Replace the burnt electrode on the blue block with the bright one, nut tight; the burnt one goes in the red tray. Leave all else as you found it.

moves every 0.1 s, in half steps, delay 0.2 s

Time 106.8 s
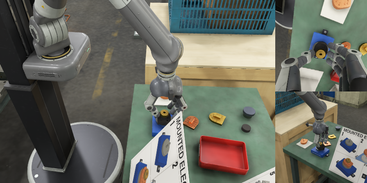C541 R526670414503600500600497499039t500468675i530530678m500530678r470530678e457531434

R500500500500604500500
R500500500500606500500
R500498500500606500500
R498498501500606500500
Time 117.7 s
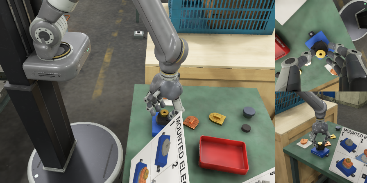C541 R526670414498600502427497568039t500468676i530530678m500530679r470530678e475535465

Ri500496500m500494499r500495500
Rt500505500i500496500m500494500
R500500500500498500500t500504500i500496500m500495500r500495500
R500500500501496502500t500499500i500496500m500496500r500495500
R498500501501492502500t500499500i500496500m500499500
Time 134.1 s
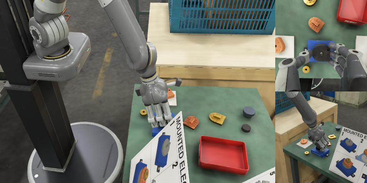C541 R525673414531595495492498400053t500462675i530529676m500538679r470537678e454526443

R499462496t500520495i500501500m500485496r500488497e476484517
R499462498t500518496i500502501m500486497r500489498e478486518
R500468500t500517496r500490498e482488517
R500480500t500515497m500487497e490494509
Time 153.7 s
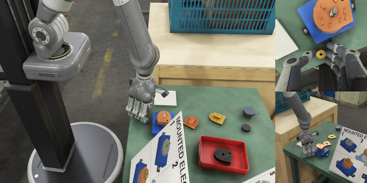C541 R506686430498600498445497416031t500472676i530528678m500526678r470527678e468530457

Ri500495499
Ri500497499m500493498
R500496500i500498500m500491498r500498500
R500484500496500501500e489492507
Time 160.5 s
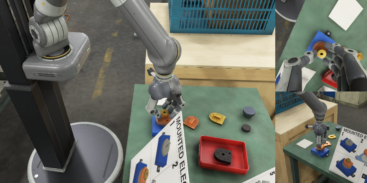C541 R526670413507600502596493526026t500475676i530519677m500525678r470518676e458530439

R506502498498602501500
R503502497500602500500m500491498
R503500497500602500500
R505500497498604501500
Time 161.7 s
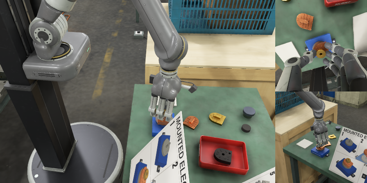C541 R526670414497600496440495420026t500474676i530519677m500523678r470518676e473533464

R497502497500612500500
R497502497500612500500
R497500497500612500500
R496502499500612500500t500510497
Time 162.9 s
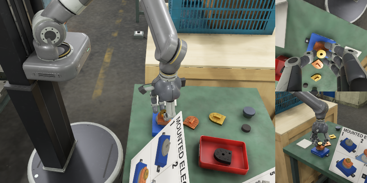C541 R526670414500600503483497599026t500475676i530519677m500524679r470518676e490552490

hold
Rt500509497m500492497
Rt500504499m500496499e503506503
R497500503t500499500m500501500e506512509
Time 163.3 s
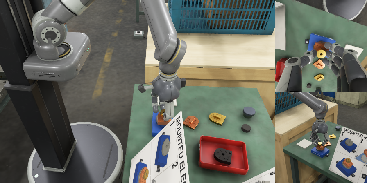C541 R526670414500600502485498599026t500475676i530519677m500524678r470518676e490552490

R497500503501498502500t500498500i500502500m500502500r500502500e506510507
R497500503501496502500t500497500i500504500m500503500r500504500e502504501
Rt500497500i500505500m500504500r500505500
R500500500500494500500t500495500i500508501m500505500r500508501
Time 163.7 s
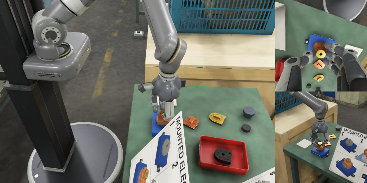C541 R526669414499600503483497599031t500472677i530521677m500526678r470519676e491554492

R500502500500476500500t500495499i500507501r500508501
R500502500500452500500t500498500m500502500
R498500499500426500500t500499499r500504501
R498498501500404500500i500502500
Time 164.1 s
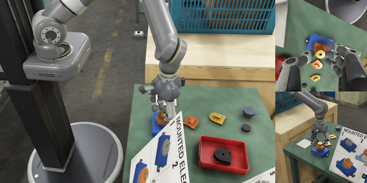C541 R526670414499600502464497593040t500467676i530528678m500530679r470527677e490552490

R499498498500392500500r500502501
R499500498500390500500
R500500500500390500500
R500498500500390500500t500501500
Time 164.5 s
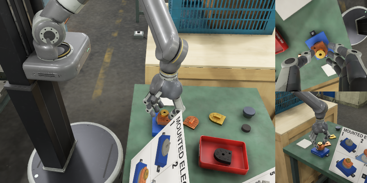C541 R526670413497600501408497539040t500467676i530530678m500530679r470530678e485544481

R499498498500390500500
R499500498500390500500
R500500500500390500500
R500500500500390500500
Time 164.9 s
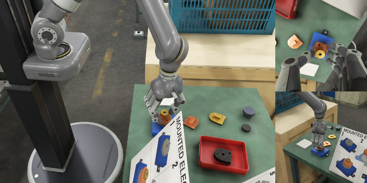C541 R526670413497600498410497456039t500468676i530530678m500530679r470530678e479537473

R500500500500390500500
R500500500502392501500
R500498500502392501500
R502498499500390500500
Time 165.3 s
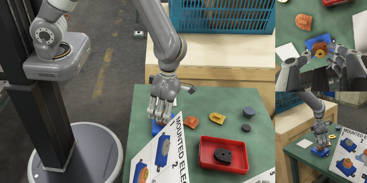C541 R526670413499600497475497403039t500468676i530530678m500530679r470530678e473533464

R500500500499390498500
R500500500502390499500
R500500500502392499500
R500500500500394500500
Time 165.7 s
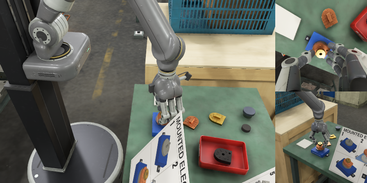C541 R526670413502600497558497418039t500468676i530530678m500530679r470530678e468531456

R500500500500396500500
R501500502500396500500
R500500500500396500500
R500498500502394499500
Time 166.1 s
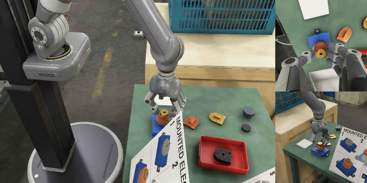C541 R526670413503600499599497487039t500468676i530530678m500530679r470530678e464530448

R500500500502394499500
R500500500500396500500
R501500502500396500500
R499500502500394500500
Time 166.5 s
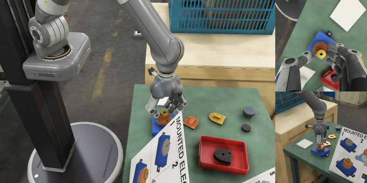C541 R526670413503600502577497563039t500468676i530530678m500530679r470530678e461531441

R498500499500394500500
R498500501500392500500
R498500501500392500500
R500500500500392500500
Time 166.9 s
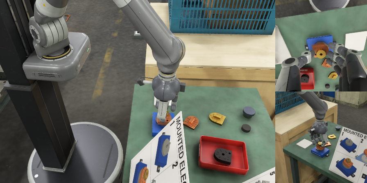C541 R526670414500600503505497600039t500468676i530530678m500530679r470530678e458532434

R500500500500396500500
R499502498500414500500
R499500498500440500500
R500500500500470500500
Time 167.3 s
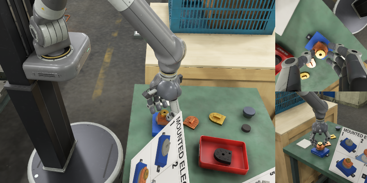C541 R526670414498600502434497575039t500468676i530530678m500530679r470530678e456534428

hold
hold
R501500502t500501500i500499500m500497499r500498500
R501498504t500504500i500491500m500494499r500495500
Rm500494500
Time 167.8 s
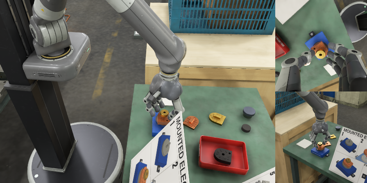C541 R526670413498600502424497565039t500468676i530530678m500530679r470530678e455534427

R500500500500502500500t500504500i500496500m500495500r500495500
R500500500500504500500t500499500i500496500m500496500r500495500
R500500500500508500500t500502500i500499500m500499500r500499500
R500500500500530500500t500513496i500493498m500494498r500495498
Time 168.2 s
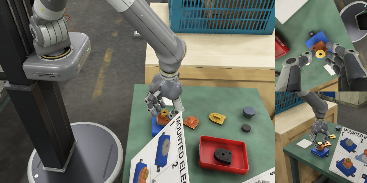C541 R526670414498600502425497566030t500471676i530523678m500524678r470524678e455534427

R500500500500556500500t500526490i500488496m500488496r500489496
R500500500500580500500t500532485i500484494m500483494r500485494
R499498502500600500500t500529487i500489496
R497498505500610500500t500527488i500493498m500479493r500492498
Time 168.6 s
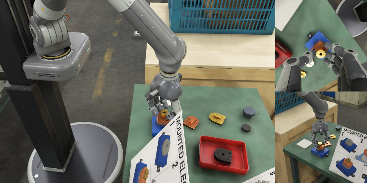C541 R526670413499600502449498586025t500475675i530514675m500524678r470516676e457533430

R498498509500610500500t500523490i500498500m500479493r500498500
R500498508500610500500t500520492i500501501r500501501
R502498508500610500500t500517494i500503502m500484496r500504502
R502498508500610500500t500514495i500504502m500485496r500505502
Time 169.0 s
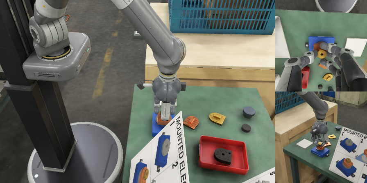C541 R526670413501600503530497595024t500478674i530505673m500525678r470507673e459532436

R504498505500610500500t500513496i500504502m500484496
R504500505500608500500t500512496i500504501m500485496r500504501
R505500503500606500500t500510496i500504501m500487496r500504501
R504500501500604500500t500509497r500503502
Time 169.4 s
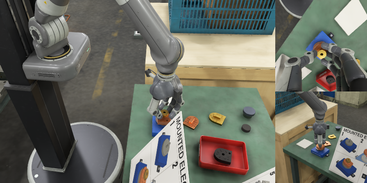C541 R526670413503600502591497540025t500476675i530509675m500525678r470512674e462530443

R504500501498606501500i500502501m500488497
R502500501498606501500t500512496m500488496
R502500499500608500500i500499500r500499499
R501500498500610500500t500513496m500487496r500498499
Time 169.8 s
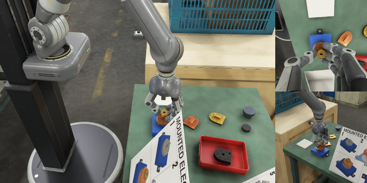C541 R526670414503600499592497461026t500475675i530513676m500524678r470515676e465530451

R501500498500610500500t500512496
R501500498498610501500
R499500498498610501500t500511496r500501500
R499500496500610500500t500511497i500501501
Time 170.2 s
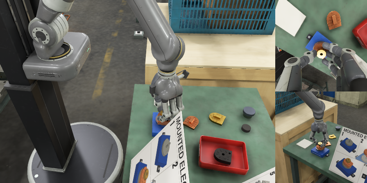C541 R526670414501600498532497405025t500476675i530512676m500524678r470514675e470532459

R499500496500610500500t500510497m500488497
R497500497500610500500i500501500
R498500499498610501500r500500501
R496502499499610502500t500510497r500501501
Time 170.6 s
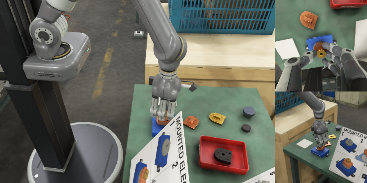C541 R526670414499600498450498414026t500475676i530513676m500524678r470515676e475534467

R496502499501610502500m500489497
R496502499500610500500t500509497
R494502502500610500500i500501501
R494502502501610502500m500490497
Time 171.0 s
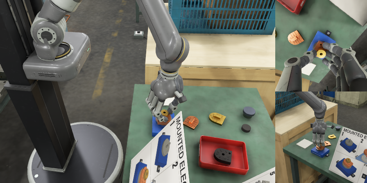C541 R526670414497600500402497481026t500475676i530513676m500524679r470515676e481539476

R496502501501608502500
R497502503500608500500
R497502503500608500500
R497502503501594502500
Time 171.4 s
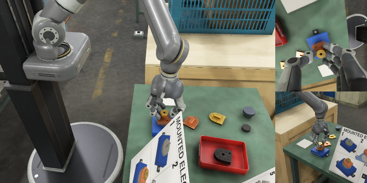C541 R526670414498600502421497561026t500474676i530514677m500523679r470516676e487547485

R497502503501574502500e528548542
R497502503500542500500e522542535
R499502502500514500500
hold
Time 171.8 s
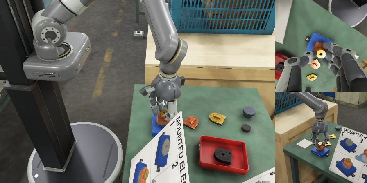C541 R526670414499600502474498597026t500474676i530514677m500523679r470516676e492556493

hold
Rt500505499m500494498e503506503
Rt500501500m500499500e506512509
Rt500499500i500501500m500501500r500501500e507514511
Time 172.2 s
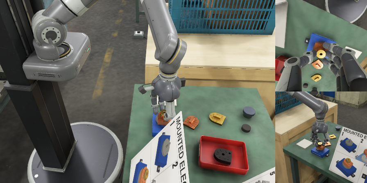C541 R526670414500600502477498597026t500474676i530514677m500523679r470516676e492557494

R499500502502496499500t500498500i500503500m500503500r500503500e506514509
Rt500497500i500505500m500504500r500505500
R499502502501492502500t500494500i500510501m500506500r500510501
R498502501501470502500t500493499i500512501r500511501
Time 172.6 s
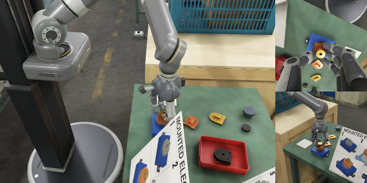C541 R526670414500600503475497597030t500471676i530516677m500525679r470517676e494559496

R499500498500444500500i500510501e482464474
R499498498499418498500t500499500i500507501r500505501
R498498499500398500500t500502500m500500499
R498500501500392500500i500502500
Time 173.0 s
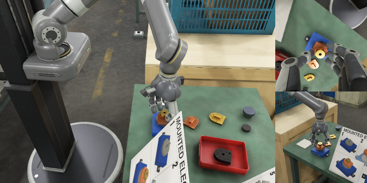C541 R526670414498600503446497584042t500465676i530527678m500530679r470528677e490553491

R502500499500390500500r500501500
R499498498500390500500
R499498498500390500500
R500500500500390500500
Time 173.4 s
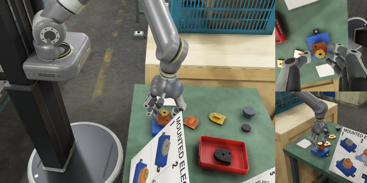C541 R526670414497600501401497516039t500467676i530530678m500530678r470529678e485544482

R500500500500390500500
R499500498500390500500
R499500498500390500500
R502498499502390499500
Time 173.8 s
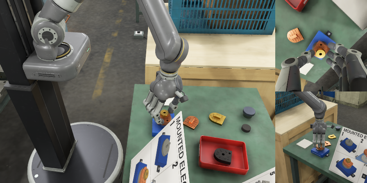C541 R526670413498600498424497435039t500467676i530530678m500530678r470530678e479537473

R502498499502390499500
R500500500500390500500
R500500500500390500500
R500500500502390499500
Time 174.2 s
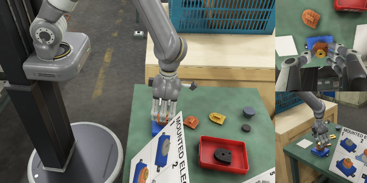C541 R526670413500600497500497400039t500467676i530530678m500530678r470530678e473533464

R500500500502390499500
R500498500500390500500
R501500502500392500500
R501500502502394499500
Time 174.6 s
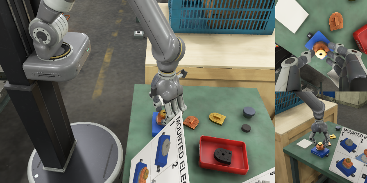C541 R526670413502600498576497435039t500467676i530530678m500530678r470530678e468531455

R500500500502394499500
R500500500500394500500
R500500500500396500500
R500500500500396500500
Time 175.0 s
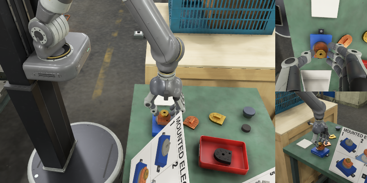C541 R526670414503600500599497513039t500467676i530530678m500530678r470530678e464530447

R500500500502394499500
R499500502502394499500
R498500501500392500500
R500500500500390500500
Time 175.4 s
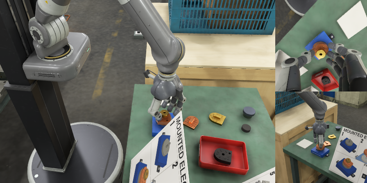C541 R526670414502600503558497581039t500467676i530530678m500530678r470530678e461531440

R500500500500390500500
R500500500500390500500
R498500501500390500500
R498500501500404500500
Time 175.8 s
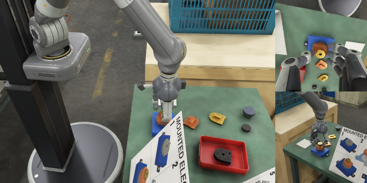C541 R526670414499600503476497597039t500467676i530530678m500530678r470530678e458533433

R500500500500426500500
R500500500500456500500
R500500500500484500500
hold
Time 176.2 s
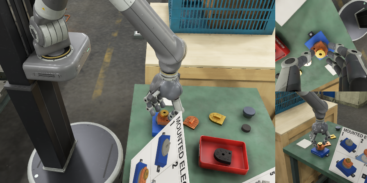C541 R526670414498600501422497562039t500467676i530530678m500530678r470530678e457534429

hold
R500500500t500506500i500495500m500495500r500495500
Rt500510500m500491500
R499500498500502500500t500505500i500495500m500496500
Rt500499500i500495500m500495500r500495500
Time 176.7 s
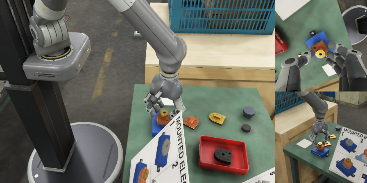C541 R526670414498600501420497559035t500470676i530528678m500528678r470528678e457534429

R498500501502504499500i500495500m500500501r500495500
R498500501500508500500t500508498i500498499m500497499r500498499
R500500500500530500500t500521493i500493497m500491497r500493497
R501500502500556500500t500532486i500487495m500484494r500488495
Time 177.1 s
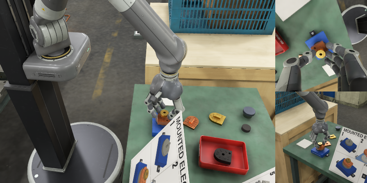C541 R526670414498600502421497562030t500470676i530522678m500524679r470522678e456534429

R499500502500582500500t500532485i500487495m500483494r500487495
R497498505501602502500t500529487i500491497m500480493r500491497
R498498507501610502500t500525489i500497499r500497499
R498498509500610500500t500521491i500501501m500480494r500501501
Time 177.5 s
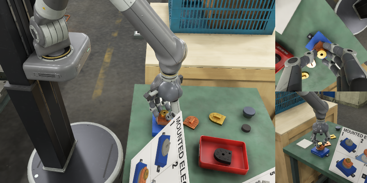C541 R526670413499600502460497592024t500478674i530510673m500526678r470510673e458533433

R500498508500610500500t500518493i500503502m500484496r500503502
R502498508500610500500t500516494i500504502r500504502
R504498507498610501500t500514495i500504502r500504502
R504500505498610501500t500513496i500504502m500485496r500504502
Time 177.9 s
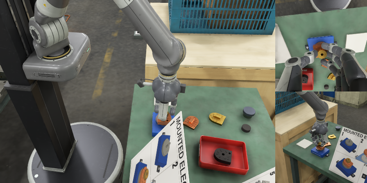C541 R526670413501600503543497590025t500478675i530510674m500526678r470511674e461531439

R505500505500608500500t500512496i500504501m500486496r500504501
R505500503500608500500t500510497m500488497
R504500501498608501500t500510497i500503501r500503501
R506500500498610501500m500489497
